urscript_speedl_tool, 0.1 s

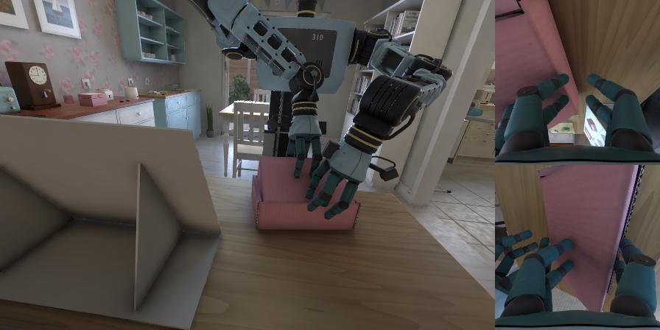R 145 213 490, 2 93 -36, -5 36 93, 64, tips 19 -14 131, 19 66 130, -19 66 130, -19 -14 131. L 160 237 390, -34 94 5, -15 0 -99, 25, tips 19 21 131, 19 -20 131, -19 -21 131, -19 21 131. Base. Camera 323, 2 38 92, 100 -5 0

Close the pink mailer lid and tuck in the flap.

speedl(in_tool([0.001, 0.010, 0.009, -0.15, 0.00, 0.00]), a=5) # right
rq_move(113) # right
set_thumb([0.000, 0.000, 0.000]) # right
set_index([0.000, 0.000, 0.000]) # right
set_middle([0.000, 0.000, 0.000]) # right
set_ring([0.000, 0.000, 0.000]) # right
speedl(in_tool([0.000, 0.000, 0.000, 0.00, 0.00, 0.00]), a=5) # left
rq_move(185) # left
set_thumb([0.000, 0.000, 0.000]) # left
set_index([0.000, -0.012, 0.000]) # left
set_middle([0.000, 0.000, 0.000]) # left
set_ring([0.000, 0.000, 0.000]) # left
set_base([0.000, 0.000, 0.00])
